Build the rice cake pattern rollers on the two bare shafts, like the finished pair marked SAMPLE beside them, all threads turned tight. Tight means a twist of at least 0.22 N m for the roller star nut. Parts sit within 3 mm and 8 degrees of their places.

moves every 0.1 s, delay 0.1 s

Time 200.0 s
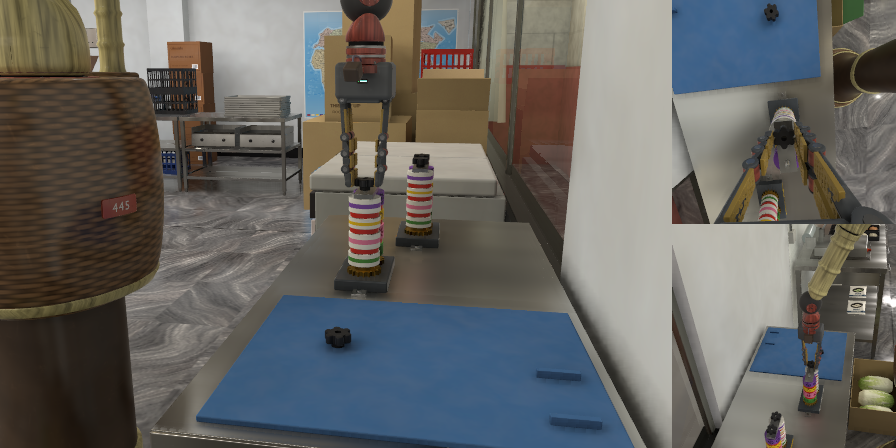C514 R509540499500600500406500534032e452382496

R499499500500551500500
R499499500501551500500
R499499500501552500500
R499499500500552500500
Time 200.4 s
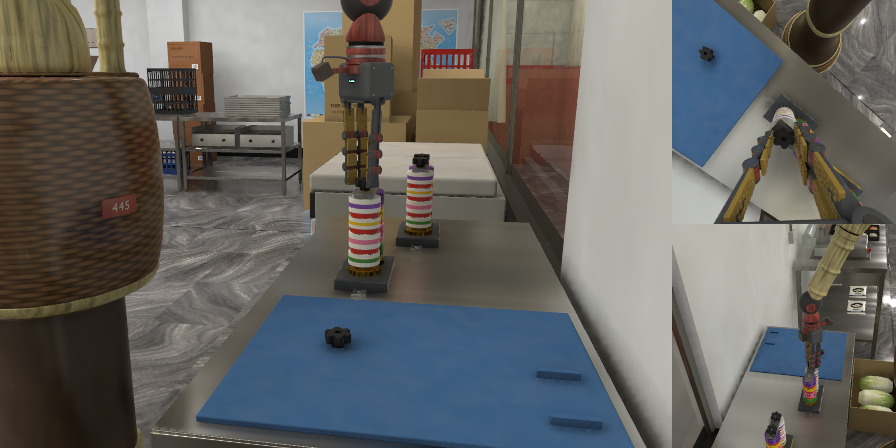C514 R509540499500600500457500590032e452382496

R499499500500551500500
R499499500501551500500
R499499499501551500500
R499499499500551500500
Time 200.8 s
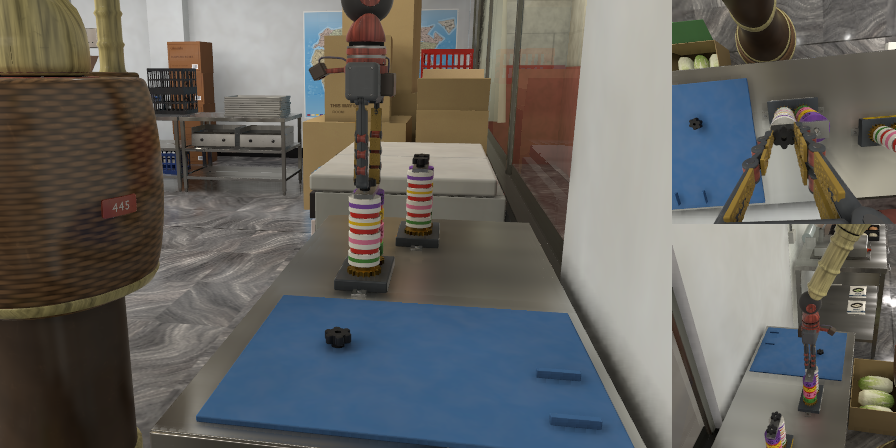C514 R509540500499600500541501591032e452382496

R499499499500552500500
R499499499500552499500
R499499499500551499500
R499499499500551500500
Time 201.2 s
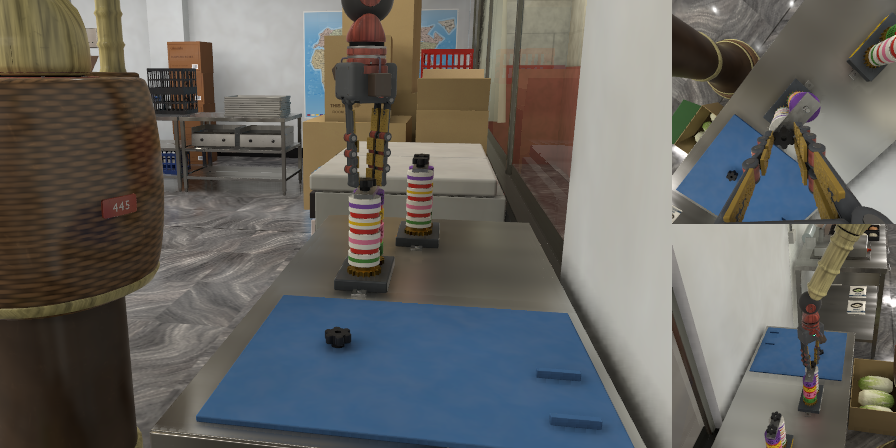C514 R509540500499600500589501545032e452382496

R499499499500551500500
R499499499500551499500
R499499499500551499500
R499499499500551500500
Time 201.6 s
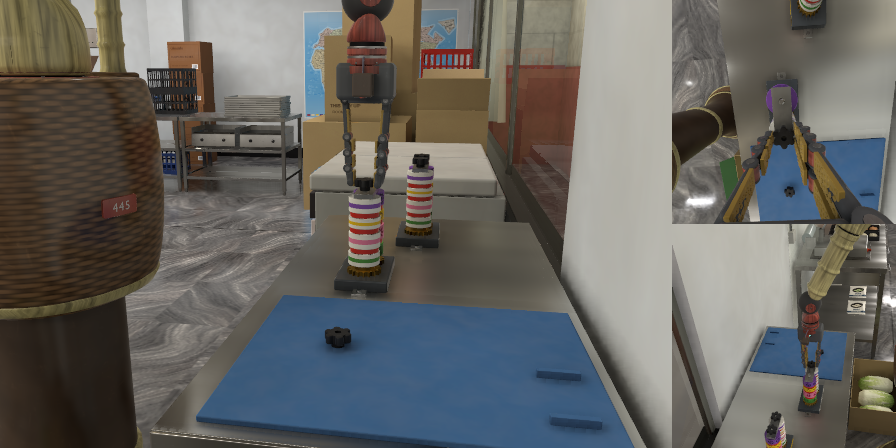C514 R509540500499600500595501470032e453382496

R498499499500551500500
R498499499500550500500
R498499499500542500500
R498499499500531500500
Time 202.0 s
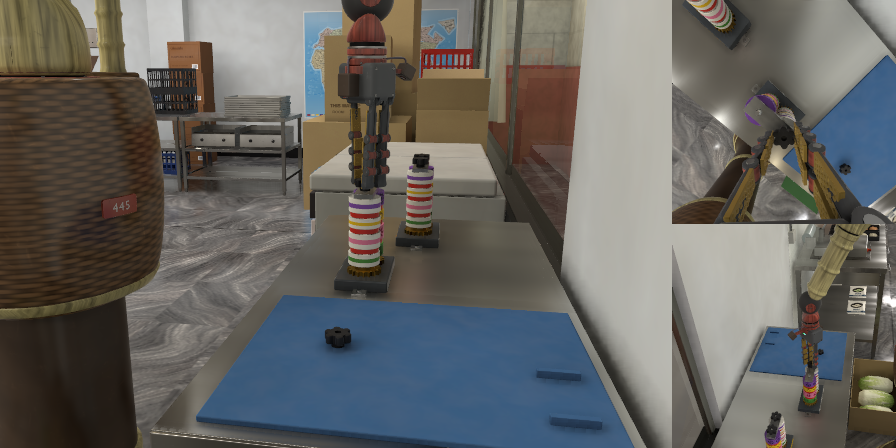C514 R509540500500600500544500410032e452382496

R498499499500517500500
hold
hold
R498498499500500500510
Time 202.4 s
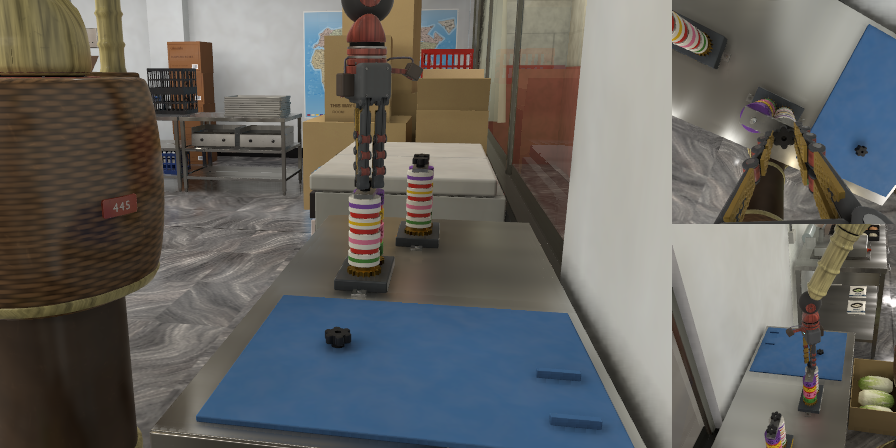C514 R509540500500600500530500405032e452382496

R498498499500500500509
hold
hold
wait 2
R499499501500496500500
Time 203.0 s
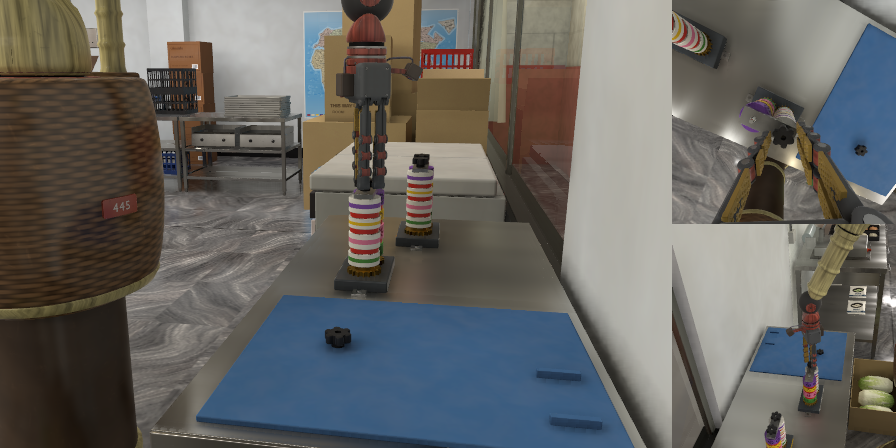C514 R509540499500600500530500405041e452382496

R499499501500478499500
R499498500500459499500
R498498499500451500500
R498498499500449500500
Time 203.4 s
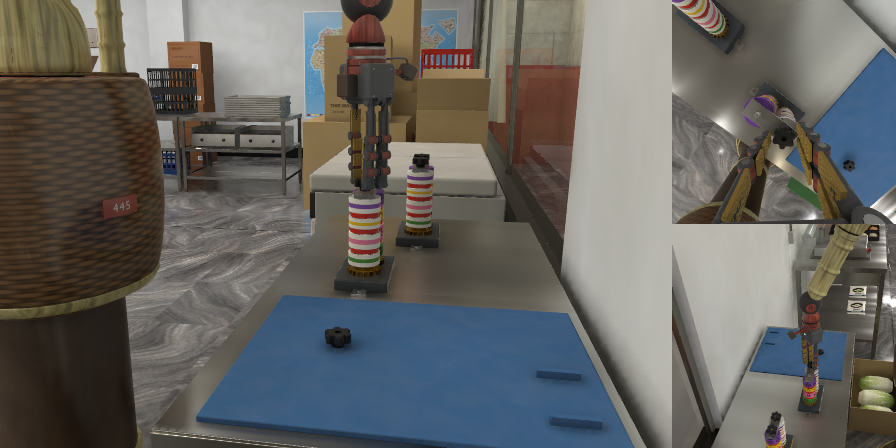C514 R509540500500600500566500425041e452382496

R498498500500449500500
R498498500500449500500
R499498500500449500500
R499498499500449500500
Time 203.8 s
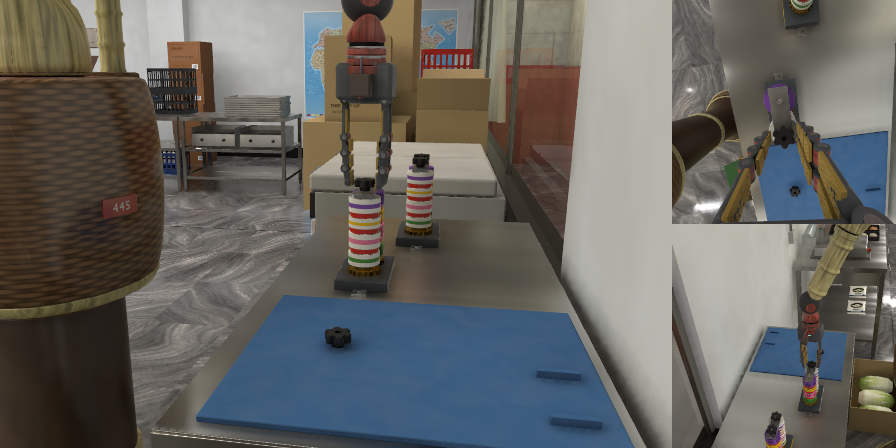C514 R509540500500600500598500482041e452382496

R498498499500449499500
R498499499500449499500
R498499500500449500500
R499498500500449500500
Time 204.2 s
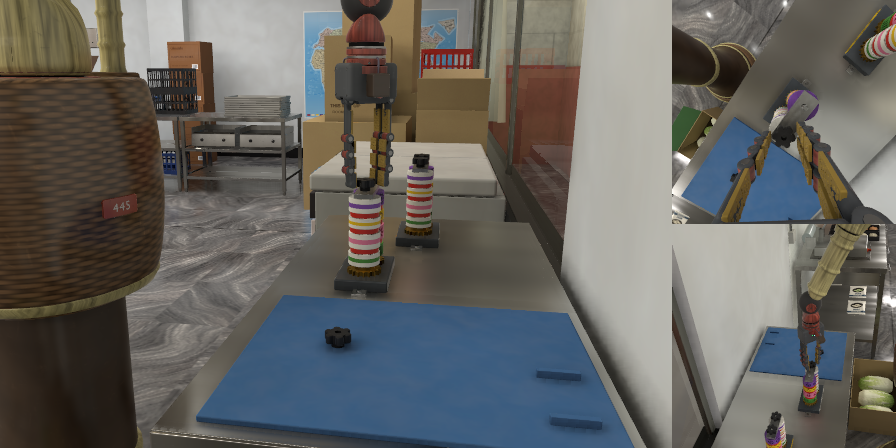C514 R509540499500600500583500556041e452382496

R499498500500449500500
R498498499500449500500
R498498499500449500500
R498498500500449499500
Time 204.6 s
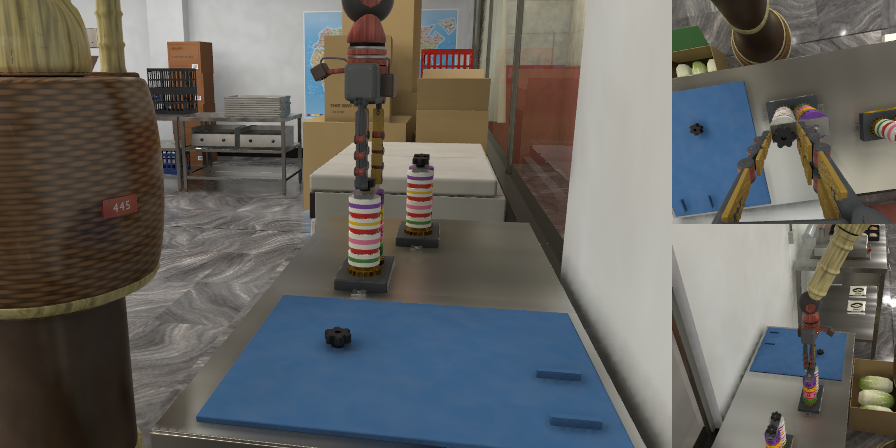C514 R509540499499600500520500598041e452382496

R499498500500448499500
R498498500499448500500
R499498499499449500500
R499499500500449500500
